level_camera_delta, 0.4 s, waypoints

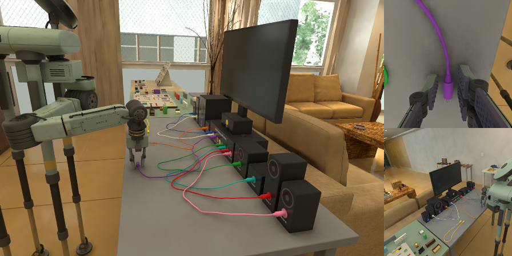R -213 465 902, -5 98 19, -97 0 -26, 26. Base. Camera 487, 1 32 95, 100 -4 0

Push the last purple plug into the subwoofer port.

R500502500500500500474 B500500500
